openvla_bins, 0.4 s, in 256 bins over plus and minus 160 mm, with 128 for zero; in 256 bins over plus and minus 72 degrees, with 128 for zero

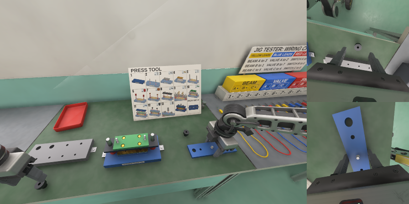R 267 207 477, 0 78 62, 14 61 -78, 56. L -393 243 329, 0 78 62, -99 7 -9, 68. Base. Camera 476, 0 -78 -62

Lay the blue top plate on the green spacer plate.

120 73 83 128 128 128 105 128 128 128 128 128 128 157 128 128 128
